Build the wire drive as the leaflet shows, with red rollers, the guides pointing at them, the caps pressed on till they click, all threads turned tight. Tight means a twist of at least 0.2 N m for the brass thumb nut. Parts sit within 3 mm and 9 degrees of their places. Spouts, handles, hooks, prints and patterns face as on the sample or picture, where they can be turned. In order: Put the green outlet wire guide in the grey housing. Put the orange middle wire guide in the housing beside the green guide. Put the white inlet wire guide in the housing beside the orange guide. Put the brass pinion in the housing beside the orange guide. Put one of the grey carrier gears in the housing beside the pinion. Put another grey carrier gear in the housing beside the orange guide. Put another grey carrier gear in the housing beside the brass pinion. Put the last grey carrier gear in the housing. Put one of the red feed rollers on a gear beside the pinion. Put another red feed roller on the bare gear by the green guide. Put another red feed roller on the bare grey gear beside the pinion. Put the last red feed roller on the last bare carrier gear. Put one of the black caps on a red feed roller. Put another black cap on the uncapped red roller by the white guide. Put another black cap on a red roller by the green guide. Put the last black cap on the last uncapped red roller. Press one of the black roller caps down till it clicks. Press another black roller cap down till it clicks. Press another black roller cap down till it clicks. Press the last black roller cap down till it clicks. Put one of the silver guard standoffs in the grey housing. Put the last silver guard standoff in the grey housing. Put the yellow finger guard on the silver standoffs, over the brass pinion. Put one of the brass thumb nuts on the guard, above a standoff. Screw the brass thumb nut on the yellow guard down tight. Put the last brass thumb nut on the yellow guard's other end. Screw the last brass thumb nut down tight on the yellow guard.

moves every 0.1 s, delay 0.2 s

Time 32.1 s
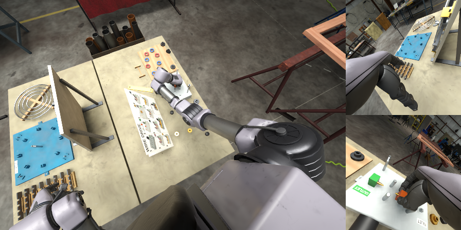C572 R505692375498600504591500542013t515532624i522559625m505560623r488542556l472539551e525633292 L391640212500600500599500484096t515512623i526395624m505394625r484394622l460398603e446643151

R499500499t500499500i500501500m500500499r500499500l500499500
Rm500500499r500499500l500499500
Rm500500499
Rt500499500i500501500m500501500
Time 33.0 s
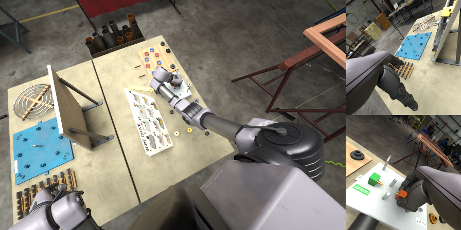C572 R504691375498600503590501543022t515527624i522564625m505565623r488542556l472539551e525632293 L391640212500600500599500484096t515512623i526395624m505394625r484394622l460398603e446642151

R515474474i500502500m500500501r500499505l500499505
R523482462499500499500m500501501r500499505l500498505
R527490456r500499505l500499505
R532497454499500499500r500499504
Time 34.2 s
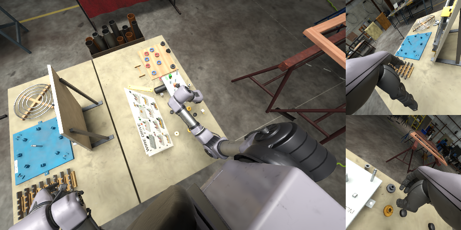C572 R539683333499600502590500544024t515527624i522566625m505566625r489540566l473537559e561653252 L391640212500600500599500484096t515512623i526395624m505394625r484394622l460398603e446642151

R535524483499500499500
R524523490
R512519495
R504512499
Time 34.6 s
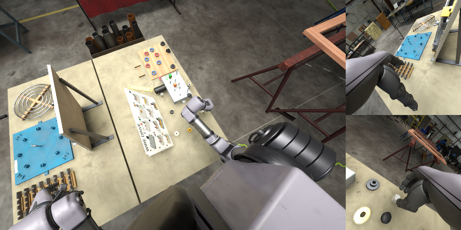C572 R556692325500600501590500544024t515527624i522566625m505566625r489540566l473537559e577652244 L391640212500600500599500484096t515512623i526395624m505394625r484394622l460398603e446642151

hold
hold
hold
R498503501499495500500t500496500i500505500m500505500
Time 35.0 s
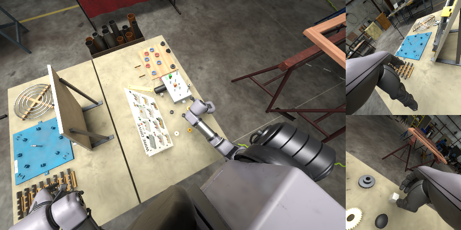C572 R558696324500600501590500544024t515527624i522566625m505566625r489540566l473537559e579651244 L391640212500600500599500484096t515512623i526395624m505394625r484394622l460398603e446643151

R497506503499491500500
R497507503500489500500
R497508503500490500500
R498511502500493500500
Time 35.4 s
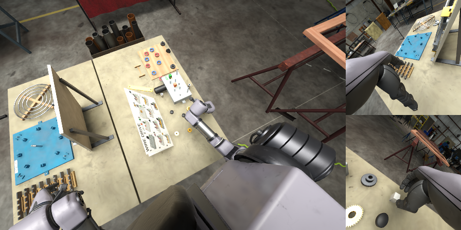C572 R557698325500600500586500551032t514524624i523570625m505570625r489540566l473537559e579651243 L391640212500600500599500484096t515512623i526395624m505394625r484394622l460398603e446643151

R499513501
R500512500
R500508500
R500504500
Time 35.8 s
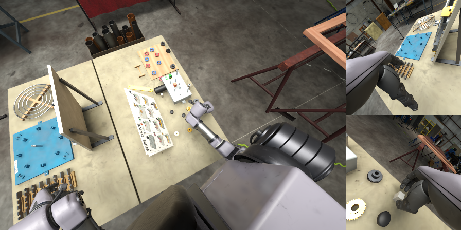C572 R556702326500600500581500558033t514523624i523571625m505571625r489540566l473537559e580651242 L391640212500600500599500484096t515512623i526395624m505394625r484394622l460398603e446643151

hold
hold
hold
Rt501502500i500498500m500497500
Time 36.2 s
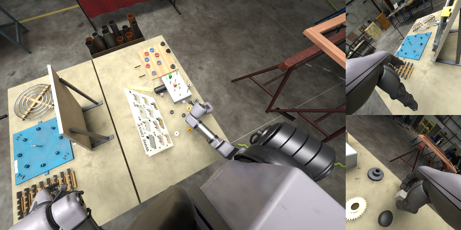C572 R556704326500600500581500558033t514523624i523571625m505571625r489540566l473537559e579651242 L391640212500600500599500484096t515512623i526395624m505394625r484394622l460398603e446643151

Rt501504500i500496500m500495500
hold
Rt500503500i500496500m500495500
Rt500503500i500496500m500495500
Ri500496500m500495500
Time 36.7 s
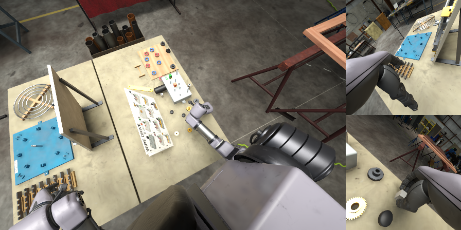C572 R556704326500600500581500558024t515527624i522567625m505565625r489540566l473537559e580651242 L391640212500600500599500484096t515512623i526395624m505394625r484394622l460398603e446643151

Rt500503500i500496500m500495500
Rt500503500i500496500m500495500
Rt500499500i500496500m500498500
Ri500499500
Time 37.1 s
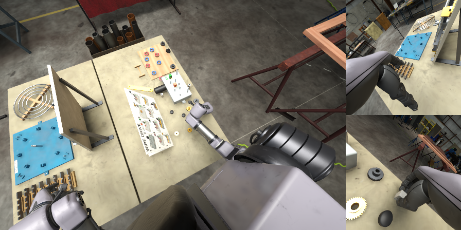C572 R556704326500600500581500558017t515529624i522562625m505560626r489540566l473537559e580651242 L391640212500600500599500484096t515512623i526395624m505394625r484394622l460398603e446643151

Rt501513496i500495498m500494497r500500499l500501499
Rt502527491i499490496m500488494r500500497l500500498
Rt504535486i499485494m500484492l500500497
Rt504532486r500500497
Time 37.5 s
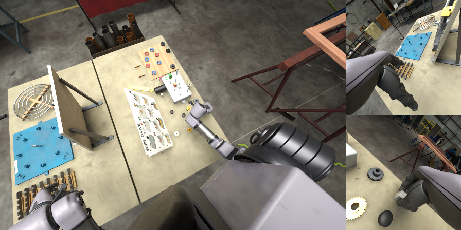C572 R556704326500600500581500558014t515531623i522560625m505559625r489540565l473538558e580651242 L391640212500600500599500484096t515512623i526395624m505394625r484394622l460398603e446643151

R500497500500499500500t504532486i499484494m500483491r500500497l500500498
R500491500500498500500r500500497l500500498
R499487501500493500500i499483493r500500497l500500498
R498487502500487500500
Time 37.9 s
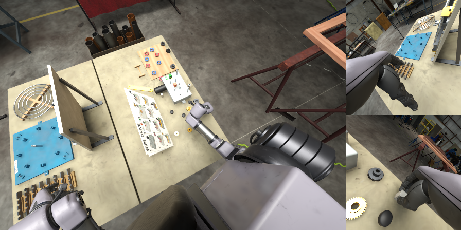C572 R556702326500600500581500559013t515532624i522561625m505559625r489540561l473537555e580651242 L391640212500600500599500484096t515512623i526395624m505394625r484394622l460398603e446643151

R496489503500483500500r500501497l500501498
R494490504500481500500
R493490505500481500500
R493491505500480500500r500501499l500501499
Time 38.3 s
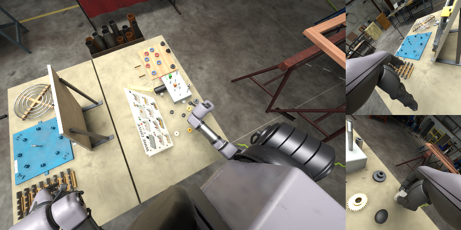C572 R554698327500600500566500575013t515532624i522560625m505559625r488541557l473538553e584650240 L391640212500600500599500484096t515512623i526395624m505394625r484394622l460398603e446643151

R492492506500480500500
R491492506500480501500
R490492507500481501500r500502499l500501499
R490492507500481500500
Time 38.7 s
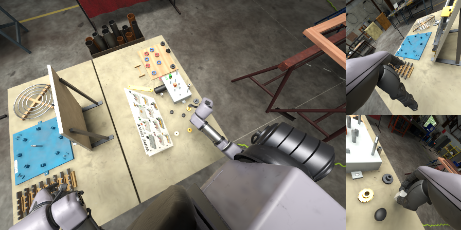C572 R551694329500600499541500591013t515532624i522560625m505559625r488542556l473539552e588649240 L391640212500600500599500484096t515512623i526395624m505394625r484394622l460398603e446642151

R490493507500481500500
R490494507500481501500
R490494507500480501500
R490494508500480500500
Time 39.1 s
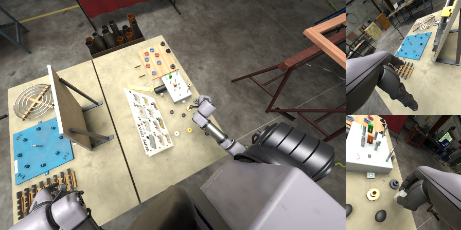C572 R547691332500600499515501599013t515532624i522560625m505559625r488543556l472540551e592647242 L391640212500600500599500484096t515512623i526395624m505394625r484394622l460398603e446643151

R489494508501480500500
R489494508500480500500
R490495507500481500500
R490494508500480501500
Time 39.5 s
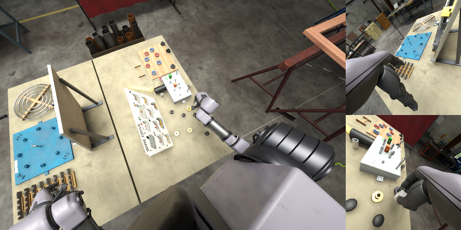C572 R542689335501600500486500599013t515532624i522560625m505559625r488543556l472540551e597646248 L391640212500600500599500484096t515512623i526395624m505394625r484394622l460398603e446643151

R489495508500480501500
R489495508500481500500
R489495508500481500500
R489495508500480501500
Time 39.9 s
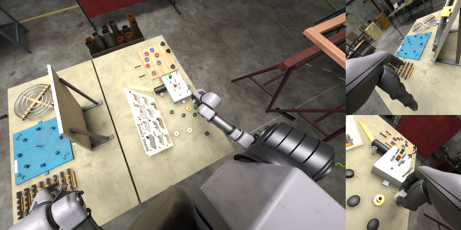C572 R538687338501600500458500591013t515532624i522560625m505559625r488543556l472540551e602643256 L391640212500600500599500484096t515512623i526395624m505394625r484394622l460398603e446643151

R489496508500480501500
R489496508500481500500
R489496507500481500500
R489497507500480500500
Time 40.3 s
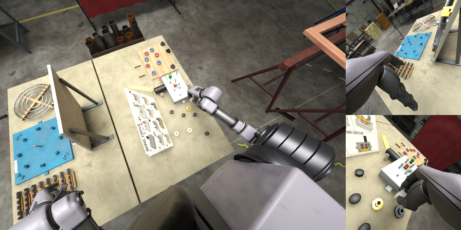C572 R533685342501600500434500575013t515532624i522560625m505559625r488543556l472540551e605640265 L391640212500600500599500484096t515512623i526395624m505394625r484394622l460398603e446643151

R489497508500480500500
R489497508500481500500
R489497508500480501500
R490498508499481500500
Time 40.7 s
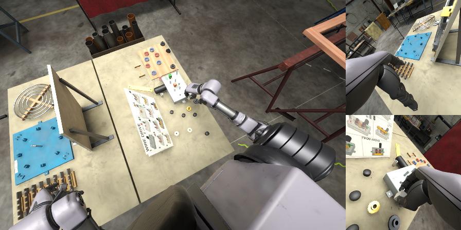C572 R528684345501600501415500553013t515532624i522560625m505559625r488543556l472540551e605638274 L391640212500600500599500484096t515512623i526395624m505394625r484394622l460398603e446643151

R490498508499481500500
R489498508500480500500
R490498507500480500500
R490499507500481500500
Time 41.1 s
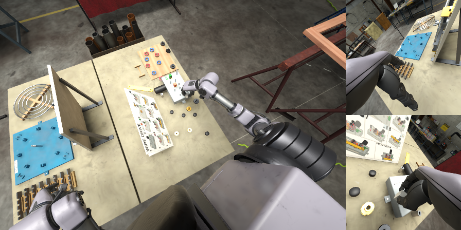C572 R524683348501600500404500527013t515532624i522560625m505559625r488543556l472540551e601637283 L391640212500600500599500484096t515512623i526395624m505394625r484394622l460398603e446643151

R490500507500480501500
R490500507500480501500
R491500507500480500500
R491501506500480499500
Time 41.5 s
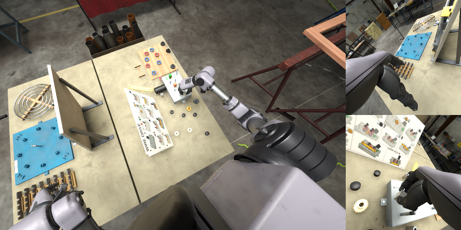C572 R520683351500600501400500499013t515532624i522560625m505559625r488543556l472540551e593638290 L391640212500600500599500484096t515512623i526395624m505394625r484394622l460398603e446643151

R491502506500481500500
R492503506500481500500
R493505505500481500500
R495506504500482499500
